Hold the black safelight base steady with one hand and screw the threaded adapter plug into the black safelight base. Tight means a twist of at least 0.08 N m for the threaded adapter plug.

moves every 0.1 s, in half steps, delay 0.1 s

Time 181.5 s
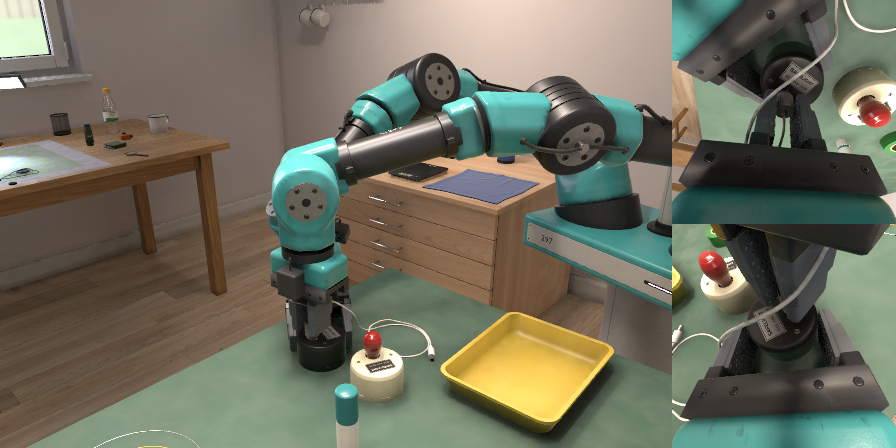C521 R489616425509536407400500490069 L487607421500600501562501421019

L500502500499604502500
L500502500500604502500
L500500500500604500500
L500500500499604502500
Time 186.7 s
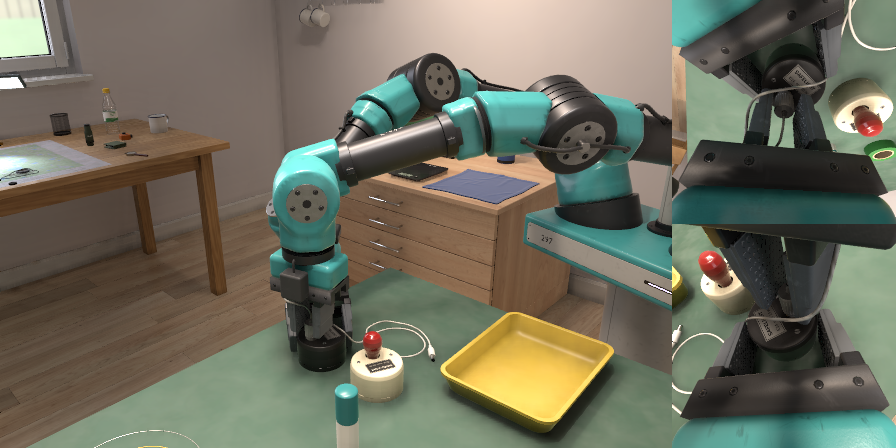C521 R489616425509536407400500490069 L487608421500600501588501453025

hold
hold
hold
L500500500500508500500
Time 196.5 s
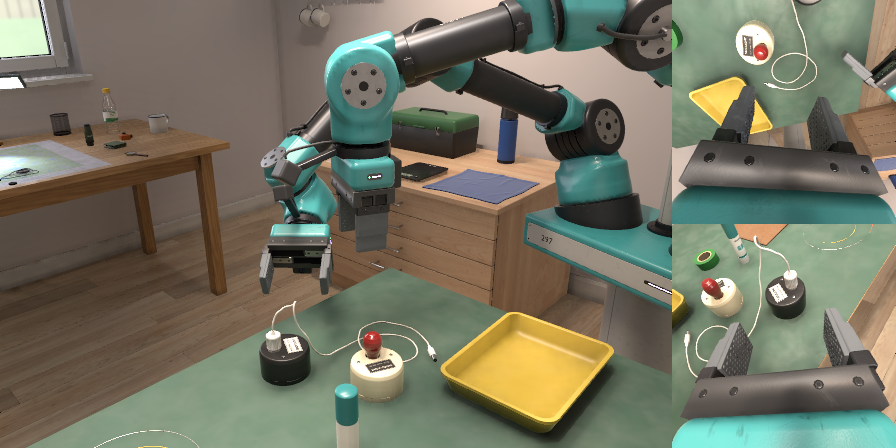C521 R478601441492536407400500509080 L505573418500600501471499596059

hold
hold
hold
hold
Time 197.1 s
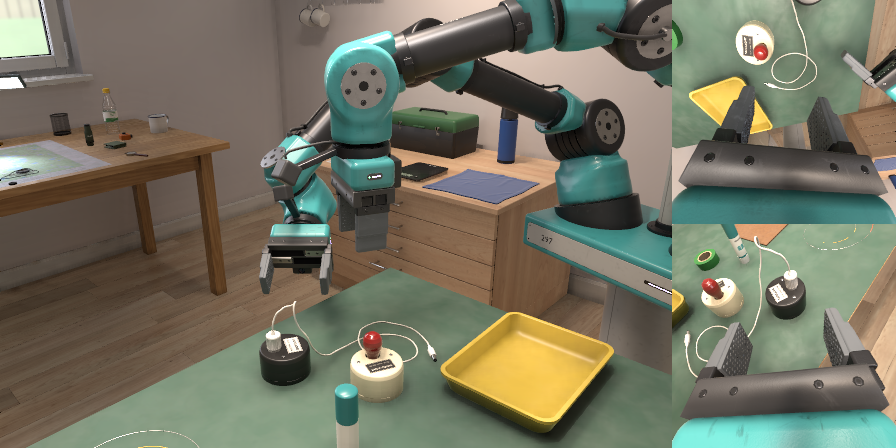C521 R478601441492536407400500509080 L505573418500600501471499596059

done
